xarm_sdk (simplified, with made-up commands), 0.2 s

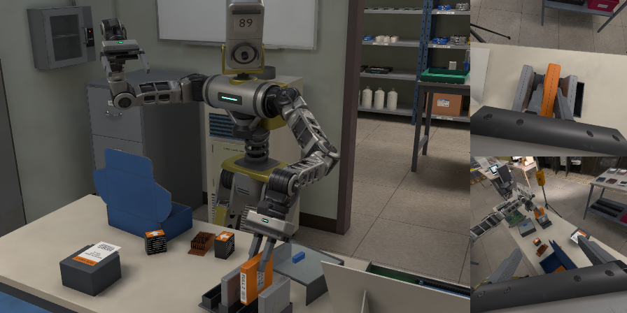R 463 -98 526, 28 78 -56, 94 -33 1, 110. L 589 541 144, 52 3 -86, 7 -100 0, 21. Base. Camera 1406 1251 791, -69 -65 -32, -68 73 -1
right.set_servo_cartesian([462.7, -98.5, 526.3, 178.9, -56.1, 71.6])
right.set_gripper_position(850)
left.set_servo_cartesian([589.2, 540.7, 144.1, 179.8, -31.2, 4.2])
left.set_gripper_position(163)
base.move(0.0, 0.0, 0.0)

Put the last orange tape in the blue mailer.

right.set_servo_cartesian([474.1, -105.8, 507.9, 179.8, -56.3, 70.9])
left.set_servo_cartesian([572.4, 538.2, 188.7, 179.0, -28.7, 3.3])
left.set_gripper_position(100)
base.move(0.1, 0.0, 0.0)
